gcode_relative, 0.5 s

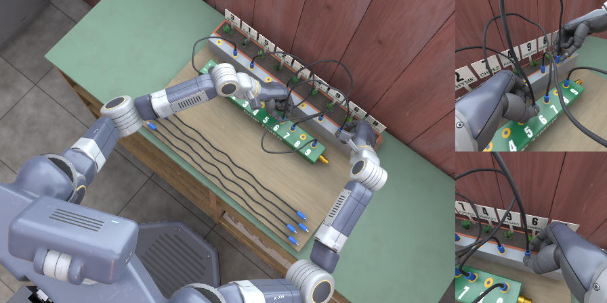R 711 -200 106, 4 54 -84, 100 -6 0, 3, tips 15 35 124, 16 61 125, 6 45 62, -10 43 56, -22 42 51. L 646 -38 90, -11 -52 -85, -94 33 -8, 5, tips 15 -32 124, 16 -61 125, 6 -44 74, -10 -40 66, -22 -39 59. Base. Camera 170 -211 1363, 21 17 -96, 64 -77 1

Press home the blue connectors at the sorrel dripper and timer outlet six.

T1 G91 G1 X-0.9 Y3.0 Z13.0 A-0.4 B-4.3 C0.0 S3.5
T1 M100 (thumb) 0.0 -2.4 0.1
T1 M100 (middle) 0.0 -1.0 5.0
T1 M100 (ring) 0.1 -2.1 3.4
T1 M100 (little) 0.6 -2.1 1.8
T2 G91 G1 X0.0 Y0.0 Z0.0 A0.0 B0.0 C0.0 S5.5
